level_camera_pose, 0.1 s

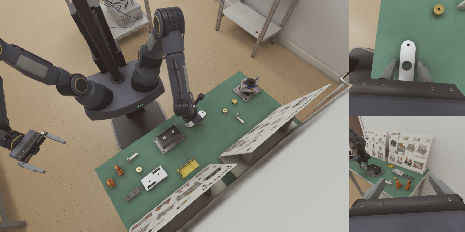R -486 677 189, 92 20 -33, -31 -11 -94, 110. L 71 872 431, 28 93 25, 65 0 -76, 51. Base. Camera 890, -4 89 45, 100 4 0
R378669297592520467469489406110 L518718358528593525565500424051 B500500500

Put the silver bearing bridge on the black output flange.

L518718358529593524565500424011
